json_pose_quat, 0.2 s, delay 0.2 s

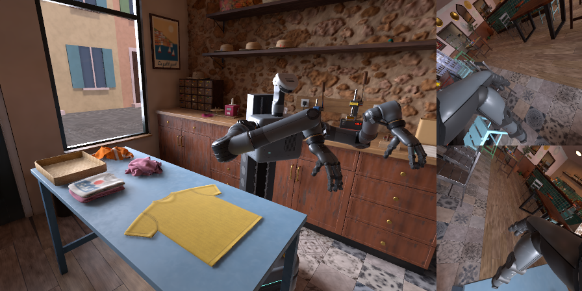R 521 -74 200, 0 0 -100, 100 0 0, 96, tips 17 -13 122, 29 106 124, 6 107 125, -18 107 121. L 527 301 241, 0 0 -100, -100 0 0, 96, tips 17 13 122, 29 -106 123, 6 -107 125, -18 -107 121. Base. Camera 1115 -699 562, -90 31 -30, 31 95 2
{"right": {"position": [0.521, -0.074, 0.200], "rotation": [0.000, -0.707, -0.707, 0.000], "gripper": 0.096, "thumb": [0.017, -0.013, 0.122], "index": [0.029, 0.106, 0.124], "middle": [0.006, 0.107, 0.125], "ring": [-0.018, 0.107, 0.121]}, "left": {"position": [0.527, 0.301, 0.241], "rotation": [0.001, 0.707, -0.707, 0.000], "gripper": 0.096, "thumb": [0.017, 0.013, 0.122], "index": [0.029, -0.106, 0.123], "middle": [0.006, -0.107, 0.125], "ring": [-0.018, -0.107, 0.121]}, "base": [0.000, 0.000, 0.000]}

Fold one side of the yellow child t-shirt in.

{"left": {"position": [0.527, 0.300, 0.241], "rotation": [0.000, 0.707, -0.707, 0.000]}, "base": [0.000, 0.000, -0.254]}
